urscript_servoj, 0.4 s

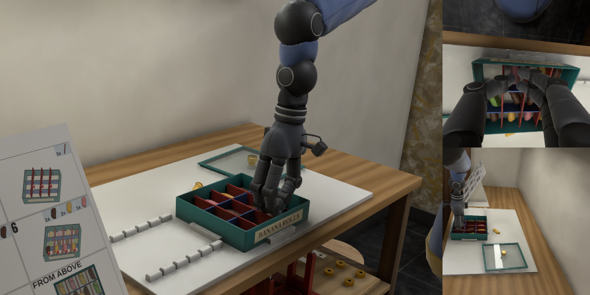R joints 96 34 -114 128 -65 -9 89, 552 -87 56, 0 10 -99, -3 99 10, 2, tips 0 -12 175, 15 12 177, -15 11 177. Torso joints 669. Base. Camera -30 718 533, 63 -69 -34, -72 -69 5
servoj([1.6769, 0.5970, -1.9902, 2.2314, -1.1282, -0.1532, 1.5485])
rq_move(252)
set_thumb([0.000, -0.012, 0.175])
set_index([0.015, 0.012, 0.177])
set_middle([-0.015, 0.011, 0.177])
set_torso([0.669])
set_base([0.000, 0.000, 0.0000])

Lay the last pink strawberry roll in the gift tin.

servoj([1.6780, 0.5961, -1.9884, 2.2313, -1.1311, -0.1497, 1.5502])
rq_move(213)
set_thumb([0.000, -0.025, 0.180])
set_index([0.015, 0.021, 0.181])
set_middle([-0.015, 0.022, 0.181])
set_base([0.000, 0.000, 0.0001])
